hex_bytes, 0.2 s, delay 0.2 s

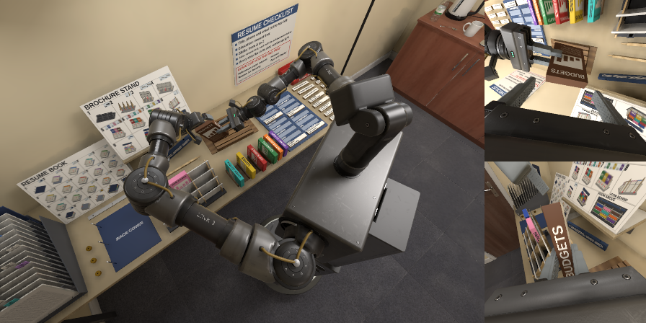R -138 857 659, -86 47 -21, -27 -6 96, 24. L -208 766 612, 23 79 57, -87 43 -24, 110. Base. Camera 1184, -3 87 49, 100 3 0

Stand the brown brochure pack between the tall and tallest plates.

80480680480980C7F5FFF800800800800800800000800800800
